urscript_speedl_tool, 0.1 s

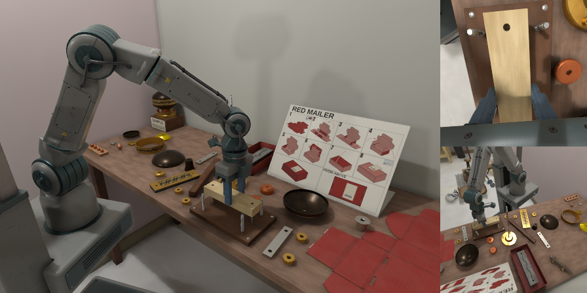R 28 449 666, -1 100 -1, 67 1 75, 47. Base. Camera 528, -1 40 92, 100 3 0

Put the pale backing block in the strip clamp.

speedl(in_tool([0.000, -0.001, 0.065, 0.00, 0.00, 0.00]), a=5)
rq_move(170)
set_base([0.000, 0.000, 0.00])
